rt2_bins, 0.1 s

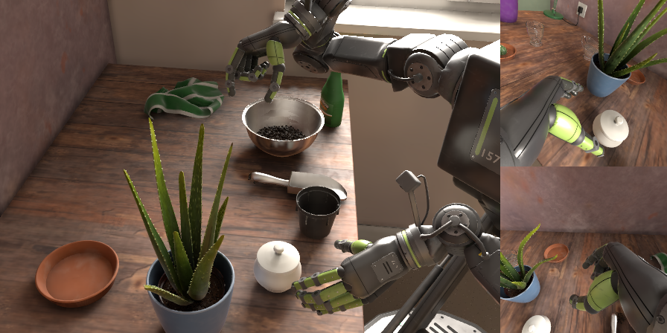R 352 -387 308, 51 35 -79, 56 -83 -1, 35, tips 15 13 124, 15 81 125, 6 44 74, -10 40 66, -21 39 60. L 412 -123 126, 13 -77 -62, -98 -20 5, 96, tips 15 12 123, 21 -106 124, 4 -106 125, -13 -107 122, -28 -104 102. Camera 868 247 785, -50 -61 -62, -78 62 2

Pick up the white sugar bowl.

0 132 130 122 129 125 133 164 128 128 128 128 128 128 128 128 128 128 128 128 128 128 128 127 125 124 128 127 126 0 128 128 128 128 128 128 128 128 128 128 128 128 128 128 128
